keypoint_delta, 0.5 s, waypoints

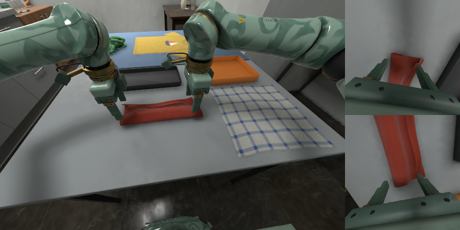R 69 286 299, -1 100 0, -14 0 99, 76. L -175 285 266, 1 100 1, -14 -1 99, 76. Base. Camera 349, 0 78 63, 100 0 0

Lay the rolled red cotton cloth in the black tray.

R504510497501499501502499501 L503510496500501497499499497 B500500500
